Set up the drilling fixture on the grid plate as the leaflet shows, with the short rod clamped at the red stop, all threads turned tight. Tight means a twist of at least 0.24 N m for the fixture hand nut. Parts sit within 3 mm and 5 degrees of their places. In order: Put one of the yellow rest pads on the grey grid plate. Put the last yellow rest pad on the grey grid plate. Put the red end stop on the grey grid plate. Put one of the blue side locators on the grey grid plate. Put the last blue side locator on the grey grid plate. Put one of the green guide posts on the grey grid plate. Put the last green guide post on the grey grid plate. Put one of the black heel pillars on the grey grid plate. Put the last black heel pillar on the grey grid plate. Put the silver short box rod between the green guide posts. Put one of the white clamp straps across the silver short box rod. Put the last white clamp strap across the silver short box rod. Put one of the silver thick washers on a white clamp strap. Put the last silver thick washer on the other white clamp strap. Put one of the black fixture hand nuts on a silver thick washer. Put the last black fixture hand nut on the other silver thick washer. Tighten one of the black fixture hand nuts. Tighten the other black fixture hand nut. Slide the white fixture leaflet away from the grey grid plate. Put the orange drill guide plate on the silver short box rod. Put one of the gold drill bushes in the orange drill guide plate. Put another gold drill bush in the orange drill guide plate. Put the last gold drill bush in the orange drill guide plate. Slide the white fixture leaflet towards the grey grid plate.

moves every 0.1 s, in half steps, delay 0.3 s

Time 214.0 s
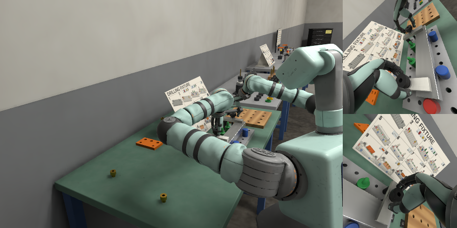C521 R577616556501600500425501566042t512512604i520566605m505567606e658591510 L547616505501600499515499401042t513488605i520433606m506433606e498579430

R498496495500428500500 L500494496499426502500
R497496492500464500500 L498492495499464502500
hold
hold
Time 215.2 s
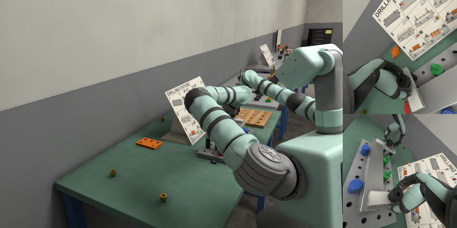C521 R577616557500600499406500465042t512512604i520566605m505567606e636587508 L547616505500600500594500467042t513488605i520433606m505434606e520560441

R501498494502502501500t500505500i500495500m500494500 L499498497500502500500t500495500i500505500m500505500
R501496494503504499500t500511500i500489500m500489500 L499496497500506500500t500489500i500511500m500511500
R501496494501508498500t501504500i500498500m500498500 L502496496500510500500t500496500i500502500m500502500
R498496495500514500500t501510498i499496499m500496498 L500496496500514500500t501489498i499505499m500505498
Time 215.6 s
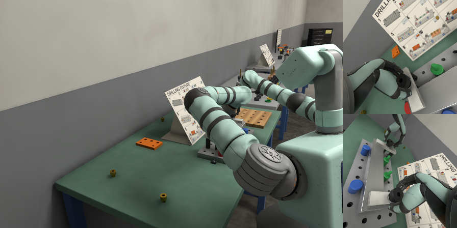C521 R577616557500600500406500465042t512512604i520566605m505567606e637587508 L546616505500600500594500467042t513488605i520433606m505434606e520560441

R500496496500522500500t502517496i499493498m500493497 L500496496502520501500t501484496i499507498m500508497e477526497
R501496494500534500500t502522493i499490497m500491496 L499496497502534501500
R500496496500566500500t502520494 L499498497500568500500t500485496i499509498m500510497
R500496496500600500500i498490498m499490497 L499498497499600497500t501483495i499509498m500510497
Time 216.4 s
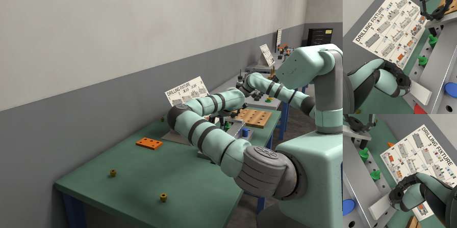C521 R577616557502600500405502532028t512520604i520560605m505561605e654592510 L546616505500600499553499415027t512480604i520440605m505440605e505572435

R502496496500618500500 L499496497501616498500
R501496498500616500500 L499496497502616496500
R502498496501616498500 L501496498501616498500
R502498496502618496500 L501496498501616498500
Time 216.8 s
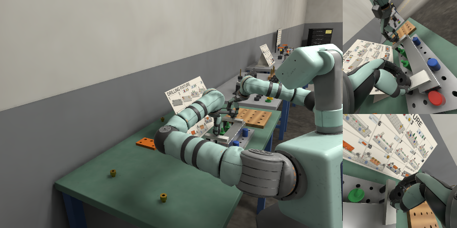C521 R577616557500600499464501593028t512521604i520560605m505561605e656586510 L546616505499600499468498405027t513480604i520440605m505440605e495588427

R502496496500618496500 L501496498499618497500
R502496496499608497500 L504496497498610499500
R502496496501566498500t500521493e415486465 L504496497500568500500
R503494495503522499500
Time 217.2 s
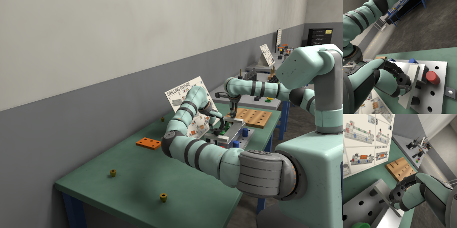C521 R576616557499600499550501586028t514520604i520560605m505560605e638579508 L546616505500600500406500465027t514479604i520439605m505440605e500594432

Lt500480494i498513497
hold
hold
hold
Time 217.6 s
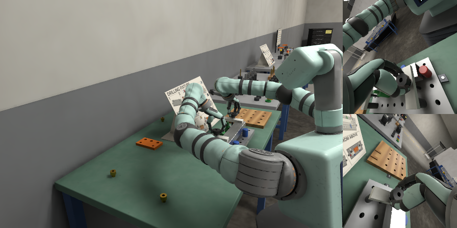C521 R576616557500600500581500559028t513520604i520560605m505560605e622574503 L546616505500600500400500506027t513479604i520440605m505440605e511590440

hold
L503494495
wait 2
R504496493500496500500t501516496i499492498m500492498 L502494496500498500500t500483495i499508498m500508497
R503496495500492500500t500506499i500497499m500497499 L502494496500492500500t500494499i500503499m500503499
R503496495500484500500t500499500i500501500m500501500 L503494495500484500500t500501500i500499500m500499500
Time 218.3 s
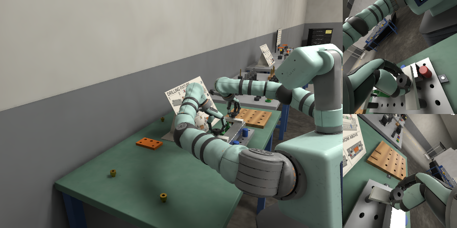C521 R576616557500600500580500560027t512520604i520560605m505560605e622574503 L546616505500600499400500506027t513480604i520441605m505441605e510590440

R503496495500470500500t500499500i500501500 L502494496500470500500t500501500i500499500m500499500
R503498495500436500500t499498500i500502500m500502500 L502496496500434500500t501501500i500498500m500498500
R505498496498402499500t499498500i500502500m500502500 L502498496502402501500t501501500i500497500m500497500
R505496496499386502500t499494500i500505500m500505500 L502496496502388501500t502505500i500494500m500494500e445510449
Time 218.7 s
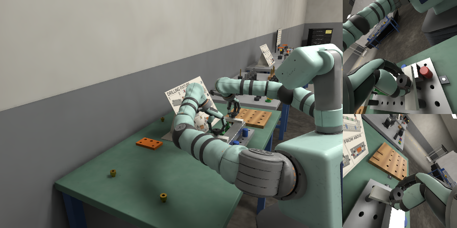C521 R576616557500600500576500565030t513519604i521561605m505561605e624574504 L546616505500600499400500499029t512482605i520440605m505440605e509591439

R504496497499384502500m500505500 L502496496501384498500t501505500m500496500
R503496499499384502500m501504500 L501498498501384498500t500504500m501497500
R500496500499384502500m501500500 L501498498501384498500i500499500
R500498500499384502500 L501498498501384498500
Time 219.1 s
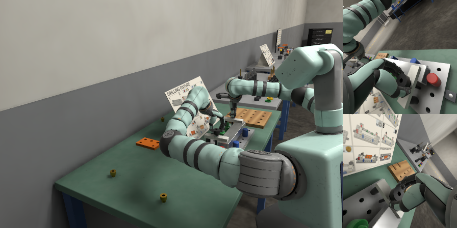C521 R577616556501600499520500598036t513516604i521564605m505564605e643579509 L546616505499600499422499438035t512484605i520436605m505436605e498593430

R503498499499382502500m500499500 L501498498500384500500
R503496499499384502500 L501496498500384500500
R500496500498384504500 L502496496499384502500
R500498500498388504500 L501496498499388502500
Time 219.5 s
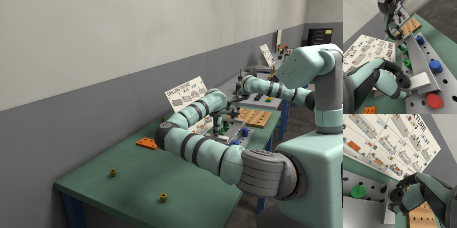C521 R576616556502600500437501578042t512512604i520567605m506567605e658587510 L547616505500600499499499400042t513488605i520433605m505434605e495583428

R499498497499396502500 L499494497501396503500
R498498495502430501500 L500494496501430503500
R497496492502472501500 L500494496499472502500
R499494493501496498500
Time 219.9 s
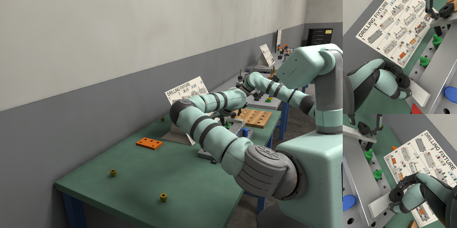C521 R577616557501600500401501511042t512512604i520567605m505566605e650591510 L547616505501600500569499428042t513488605i520433605m506433605e510566437

hold
hold
hold
L499498497
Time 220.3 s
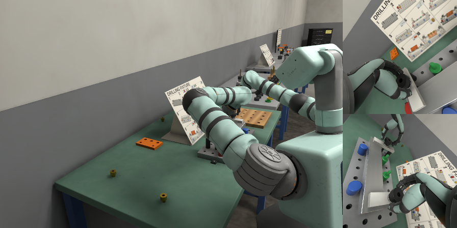C521 R577616557499600500405499470042t512512604i520567605m505566605e640588509 L547616505500600501592500462042t513488605i520433605m506433605e519560440

L497498496
L497498496
hold
hold
R501496494500502500500t500505500i500495500m500495500 L501496498500502500500t500495500i500504500m500505500
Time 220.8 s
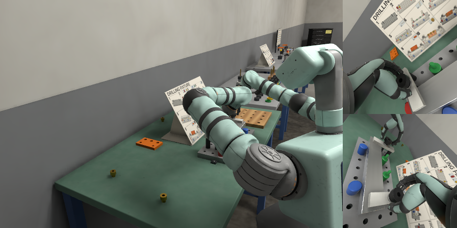C521 R577616557500600500405500470042t512512604i520567605m505566605e640588509 L547616505500600500592500462042t513488605i520433605m506433605e519560440

R501496494500506500500t500510500i500490500m500490500 L502496496500506500500t500489500i500510500m500510500
R500496496500510500500t500503500i499499500m500499500 L500498496500508500500t500497500i500501500m500501500
R500496496500512500500t501510498i499496499m500496498 L497498496500512500500t501491498i500503499m500503498
R500496496500520500500t502516496i499494498m500493497 L499496497500522500500t501485496i499506499m499507497e477528497
R500496496500534500500t502520495i499491498m500491497 L499496497500534500500t502479494i499510498m499510497
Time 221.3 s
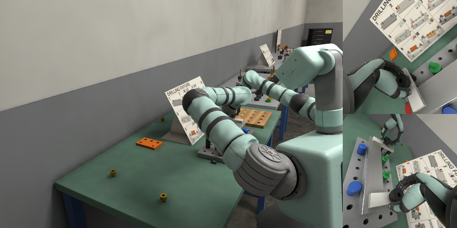C521 R577616557500600500404500472034t512516604i521562605m505562605e641589509 L547616505500600500591500460034t513484605i520437605m506438605e518561440

R500496496500568500500t502515496i499494499m500493498 L497498496501566498500
R498496495501598498500t502516496i499493499m499492498 L498498495501598498500t501479494i499510498m500511497
R498496495502612501500t502518496i499491499m499491498 L497496496500612500500
R498496495501614503500t503520494i499490498m500490497 L497496496500616500500m500512497
